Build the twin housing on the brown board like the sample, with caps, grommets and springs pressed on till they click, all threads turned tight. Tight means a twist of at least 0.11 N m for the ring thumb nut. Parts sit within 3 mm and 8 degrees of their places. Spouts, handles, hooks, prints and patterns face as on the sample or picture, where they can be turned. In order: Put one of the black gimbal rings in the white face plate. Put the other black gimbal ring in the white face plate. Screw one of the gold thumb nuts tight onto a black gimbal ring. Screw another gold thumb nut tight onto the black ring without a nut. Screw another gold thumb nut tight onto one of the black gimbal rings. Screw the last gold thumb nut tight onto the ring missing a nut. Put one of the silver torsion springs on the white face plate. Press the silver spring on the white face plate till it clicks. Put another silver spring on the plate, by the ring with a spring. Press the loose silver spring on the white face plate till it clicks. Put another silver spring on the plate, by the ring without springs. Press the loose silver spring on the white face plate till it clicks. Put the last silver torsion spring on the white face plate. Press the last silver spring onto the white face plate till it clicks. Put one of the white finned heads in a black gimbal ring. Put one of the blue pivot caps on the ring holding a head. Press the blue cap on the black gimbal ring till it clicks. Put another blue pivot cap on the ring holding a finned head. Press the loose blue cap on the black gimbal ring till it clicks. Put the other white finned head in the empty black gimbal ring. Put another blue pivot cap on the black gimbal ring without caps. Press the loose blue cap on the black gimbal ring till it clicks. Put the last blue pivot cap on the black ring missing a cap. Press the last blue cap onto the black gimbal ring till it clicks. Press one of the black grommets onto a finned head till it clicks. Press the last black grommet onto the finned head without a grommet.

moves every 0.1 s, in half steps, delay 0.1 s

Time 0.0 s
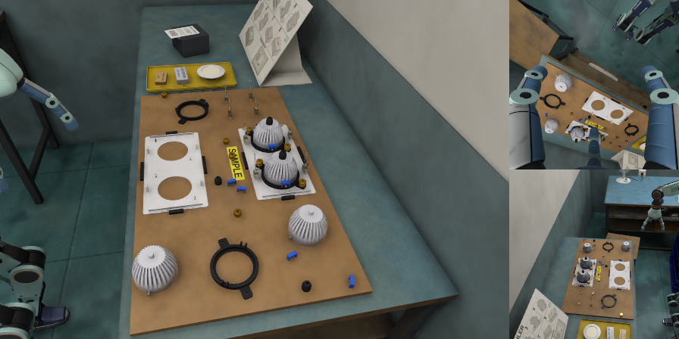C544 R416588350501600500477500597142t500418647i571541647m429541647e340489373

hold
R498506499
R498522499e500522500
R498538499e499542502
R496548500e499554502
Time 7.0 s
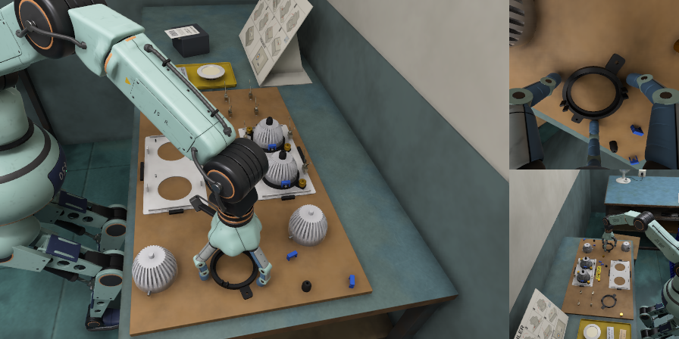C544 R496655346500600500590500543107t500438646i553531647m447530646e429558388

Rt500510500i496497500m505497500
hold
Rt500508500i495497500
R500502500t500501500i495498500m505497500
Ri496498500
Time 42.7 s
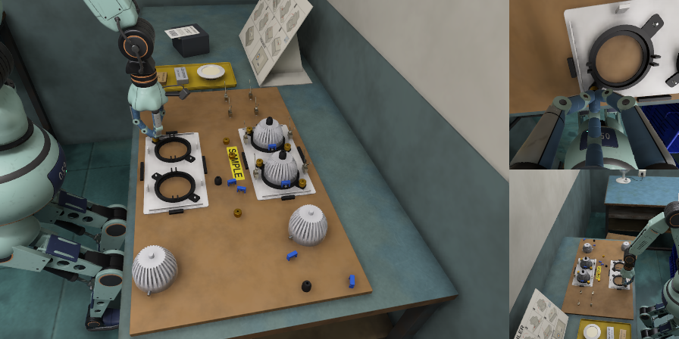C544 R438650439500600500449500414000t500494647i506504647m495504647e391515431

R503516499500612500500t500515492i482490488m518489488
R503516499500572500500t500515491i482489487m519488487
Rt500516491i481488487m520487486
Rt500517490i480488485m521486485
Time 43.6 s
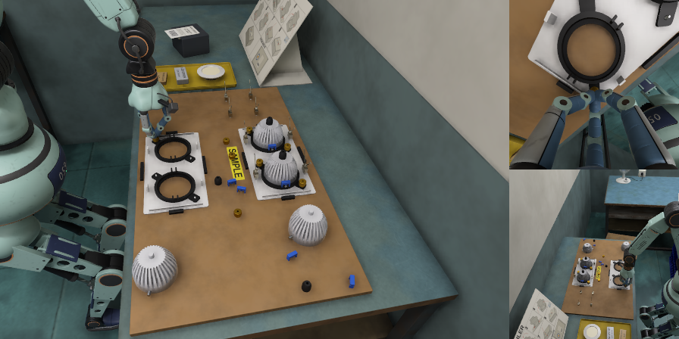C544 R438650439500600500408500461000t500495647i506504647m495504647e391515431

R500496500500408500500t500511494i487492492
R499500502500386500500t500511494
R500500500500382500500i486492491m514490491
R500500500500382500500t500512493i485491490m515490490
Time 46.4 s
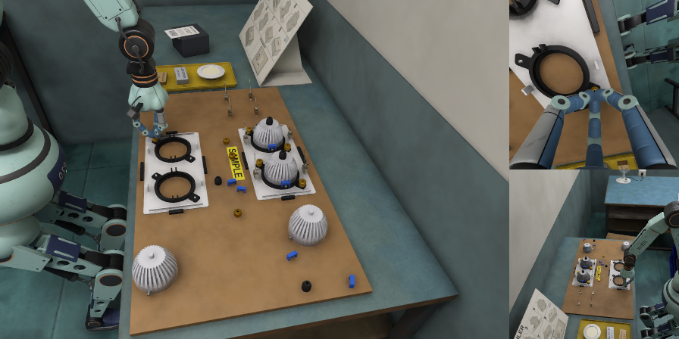C544 R438650439500600500436500577000t500493647i508504647m495504647e391515431

R500514500499620502500t500508497
R500514500500620500500m508494496
R499514502500620500500
R499514502500620500500i491495495
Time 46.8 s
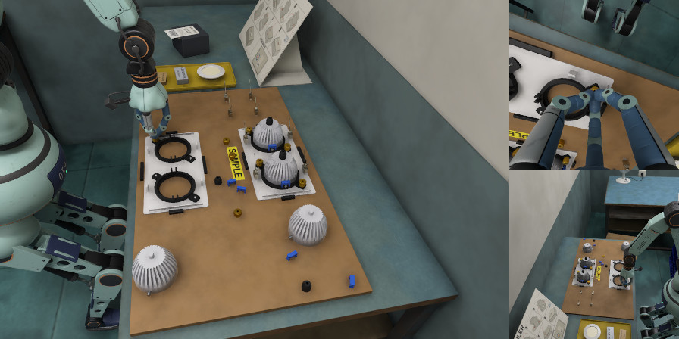C544 R438650439500600500508500600000t500493647i507504647m495505647e391515431

R499516502499622502500t500509496m509493495
R501516503500622500500
R501514503500620500500
R501516503500622500500
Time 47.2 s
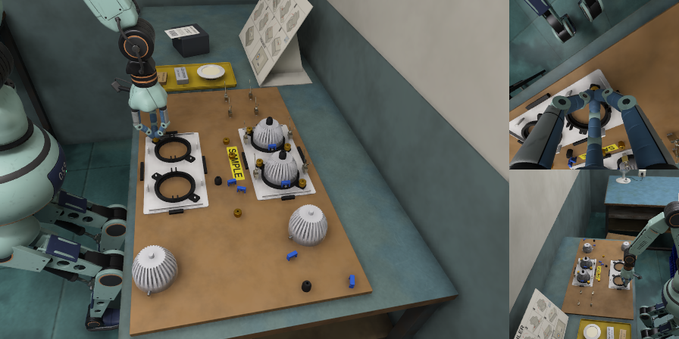C544 R438650439500600500583500556000t500493647i507503647m495504647e391515431

R501516503500620500500
R502516501500620500500
R503516502500622500500
R503516502500622500500
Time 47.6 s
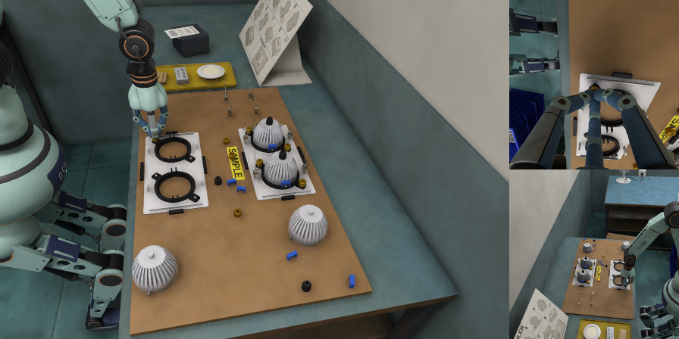C544 R438650439499600500591500459000t500493647i507503647m495504647e391515431

R503516502499620497500
R503516502499622497500
R504516500500620500500
R504516500500620500500
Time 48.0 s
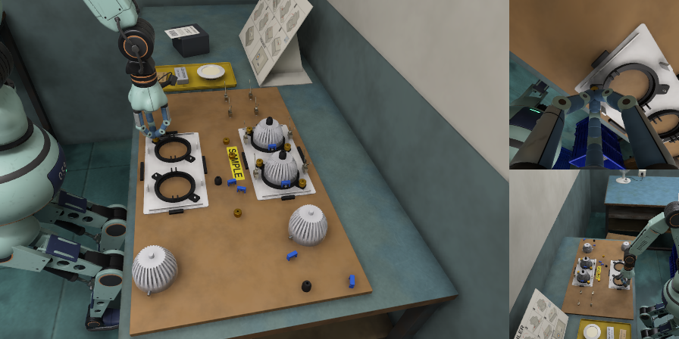C544 R438650439500600500536500407000t500493647i507504647m495504647e391515431

R503516499498620499500
R503516499498620499500
R503516499498622499500
R504516498498620499500
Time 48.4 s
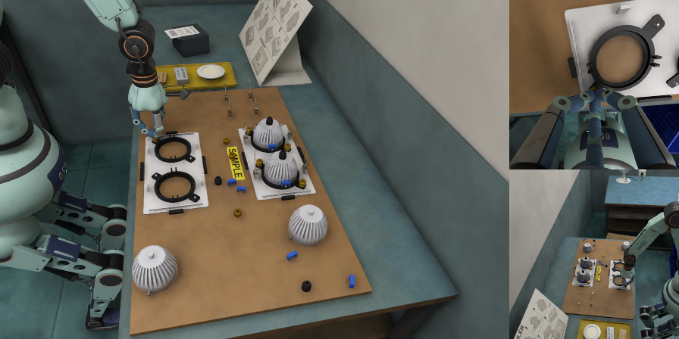C544 R438650440500600500440500420000t500493647i507504647m495504647e391515431

R502516497498614499500
R501516498499570502500
R501516498499526502500
hold
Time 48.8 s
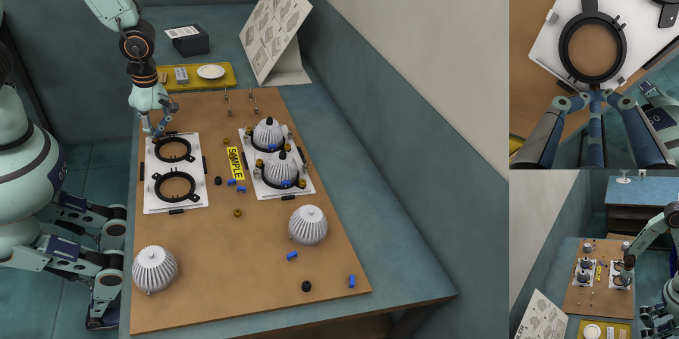C544 R438650440500600500408500461000t500494647i507504647m495505647e391515431

hold
R499504497
R499496497500494500500
R501496498500452500500
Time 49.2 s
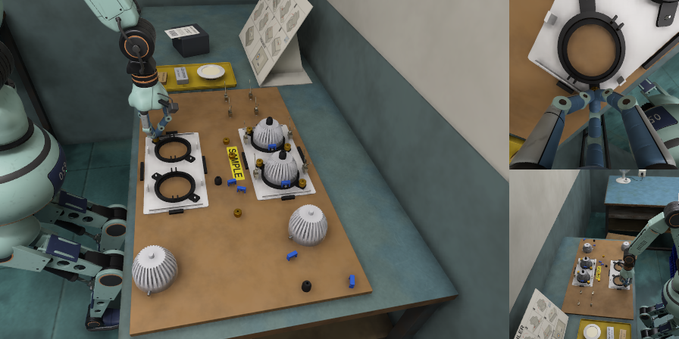C544 R438650439500600500409500459000t500494647i507504647m495504647e391514431

R500496500500408500500t500509496i490494495m510493494
R500498500500388500500t500510495i489494494m511492493
R500500500500382500500i487493493m513491492
R500500500500382500500t500511494i487492492m514491491
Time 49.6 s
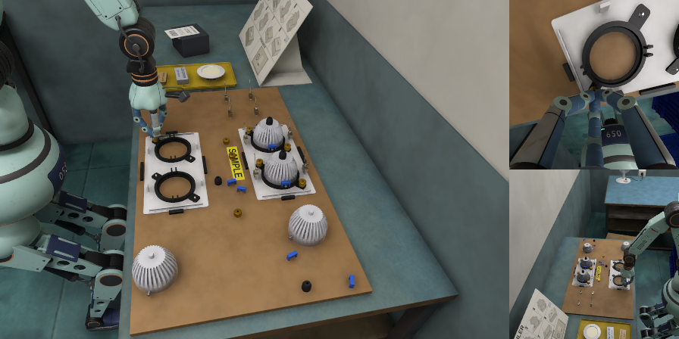C544 R438649439500600500454500411000t500494647i507504647m495504647e391514431

R500500500502382501500t500512493i486492491m515490490
R500500500502382501500t500510495i489494493m512492493
R500500500502382501500t500505498i494497497m506496497
R500500500500382500500
